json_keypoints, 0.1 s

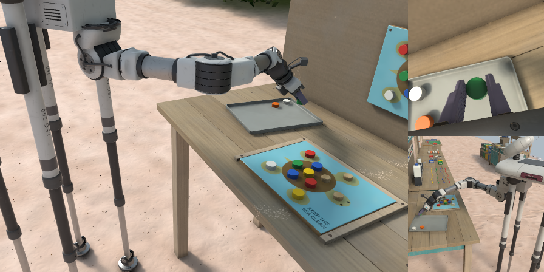R 801 416 82, 53 43 -73, 63 -78 0, 29. Base. Camera 866 -817 570, -30 82 -49, 93 35 3
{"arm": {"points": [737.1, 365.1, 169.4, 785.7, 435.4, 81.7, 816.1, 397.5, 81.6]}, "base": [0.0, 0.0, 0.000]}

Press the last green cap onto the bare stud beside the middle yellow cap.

{"arm": {"points": [751.6, 316.0, 175.7, 812.3, 371.3, 87.7, 823.9, 355.0, 87.6]}}
